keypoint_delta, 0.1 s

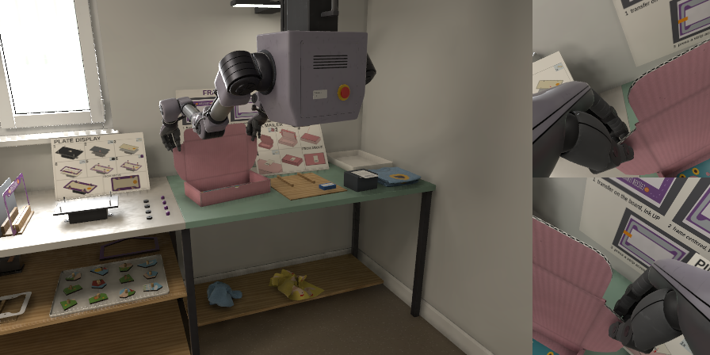R -79 382 1971, -15 98 -16, -53 6 85, 0, tips 15 40 124, 21 54 125, 5 53 125, -11 52 122, -29 50 109. L -407 382 1773, 21 98 6, 51 -6 -86, 0, tips 15 -40 125, 21 -54 125, 5 -54 125, -11 -52 122, -29 -50 110. Base. Camera 610, -1 29 96, 100 2 0

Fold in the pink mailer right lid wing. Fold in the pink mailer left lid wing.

R501500498500499496498500505t502511496i500496499m500498499r500498500l500500500 L500500497503500503501500502t501488496i500505498m500503498r500504498l500500500 B500500500
